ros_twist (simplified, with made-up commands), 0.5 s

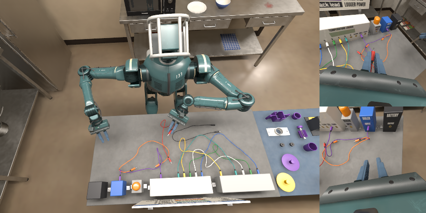R 412 -413 171, 61 19 -77, 29 -96 0, 22. L 403 -6 235, 63 -50 -59, -60 -80 2, 11. Base. Camera 702 -68 1159, -45 1 -89, 6 100 -2

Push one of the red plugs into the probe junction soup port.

right_twist: {linear: {x: 0.000, y: 0.000, z: 0.000}, angular: {x: 0.00, y: 0.00, z: 0.00}}
right_gripper: {position: 0.022}
left_twist: {linear: {x: 0.009, y: -0.030, z: 0.312}, angular: {x: -0.21, y: -0.23, z: -0.34}}
left_gripper: {position: 0.000}
cmd_vel: {linear: {x: 0.000, y: 0.000}, angular: {z: 0.000}}
